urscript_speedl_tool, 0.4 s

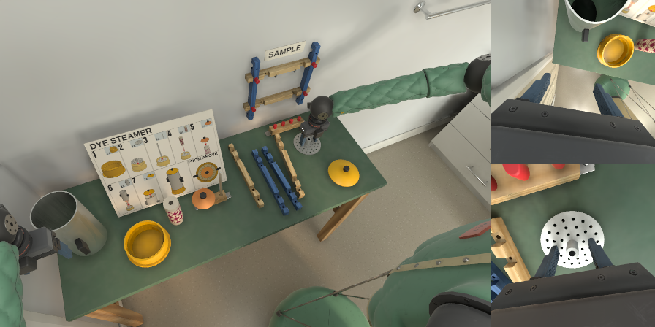R 334 1029 760, 0 100 0, 92 0 40, 56. L -419 737 170, 0 100 0, 91 0 41, 82. Base. Camera 1051, 5 85 52, 100 -6 0

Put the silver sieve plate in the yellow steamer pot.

speedl(in_tool([0.002, 0.001, 0.001, 0.00, 0.00, 0.00]), a=5) # right
rq_move(255) # right
speedl(in_tool([0.000, 0.000, 0.000, 0.00, 0.00, 0.00]), a=5) # left
rq_move(65) # left
set_base([0.000, 0.000, 0.000])
